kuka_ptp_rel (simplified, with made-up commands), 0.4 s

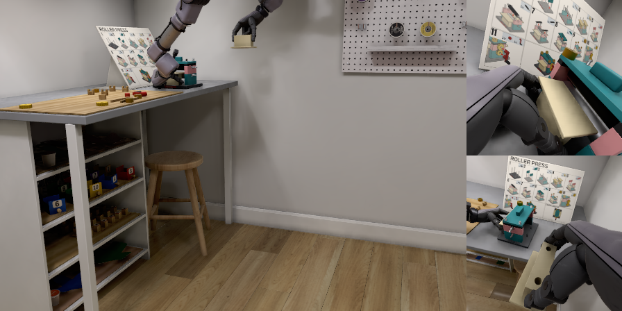R joints -55 13 135 37 -46 -8, 159 -197 1008, -11 40 -91, 98 21 -3, 78, tips 15 -1 125, 25 92 126, 5 93 126, -12 43 56, -28 40 51. L joints -9 2 61 113 -33 -57, 354 80 833, 26 -84 -48, -96 -29 -2, 96, tips 15 10 124, 26 -105 124, 5 -106 125, -11 -40 66, -27 -38 59. Torso joints 774. Base. Camera -1191 1423 998, 64 -73 -24, -75 -66 -1

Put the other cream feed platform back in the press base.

R: GRIP(63.3)
L: PTP_REL {A1 -0.54, A2 0.66, A3 0.70, A4 0.15, A5 -0.20, A6 0.52}
L: SET_index({index_x 0.3, index_y 0.9, index_z 0.9})
L: SET_middle({middle_x 0.0, middle_y 1.6, middle_z 0.8})
